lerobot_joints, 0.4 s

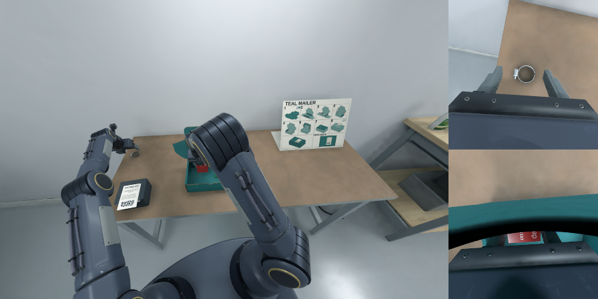R joints -44 53 -40 91 9 40 25, 542 -84 76, 20 -5 -98, -26 -97 0, 56. L joints 8 76 -2 19 -8 53 -19, 809 285 62, 51 -9 -86, -16 -99 1, 75. Torso joints 545. Base. Head -20 46. Camera 50 -26 699, 65 -24 -73, -34 -94 0
{"right_j1.pos": -44.2, "right_j2.pos": 52.9, "right_j3.pos": -40.5, "right_j4.pos": 90.7, "right_j5.pos": 9.0, "right_j6.pos": 40.0, "right_j7.pos": 24.6, "right_grip.pos": 51, "left_j1.pos": 7.7, "left_j2.pos": 76.1, "left_j3.pos": -2.2, "left_j4.pos": 18.9, "left_j5.pos": -7.7, "left_j6.pos": 52.7, "left_j7.pos": -19.3, "left_grip.pos": 68, "t1.pos": 545.2, "forward.pos": 0.0, "left.pos": 0.0, "turn_left.pos": 0.0, "pan.pos": -20.1, "tilt.pos": 46.4}

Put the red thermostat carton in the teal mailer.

{"right_j1.pos": -41.7, "right_j2.pos": 56.7, "right_j3.pos": -38.5, "right_j4.pos": 91.7, "right_j5.pos": 10.6, "right_j6.pos": 34.5, "right_j7.pos": 23.9, "right_grip.pos": 43, "left_j1.pos": 7.7, "left_j2.pos": 76.0, "left_j3.pos": -2.2, "left_j4.pos": 19.0, "left_j5.pos": -7.7, "left_j6.pos": 52.7, "left_j7.pos": -19.3, "left_grip.pos": 68, "t1.pos": 545.1, "forward.pos": 0.1, "left.pos": 0.0, "turn_left.pos": 0.0, "pan.pos": -20.1, "tilt.pos": 46.4}
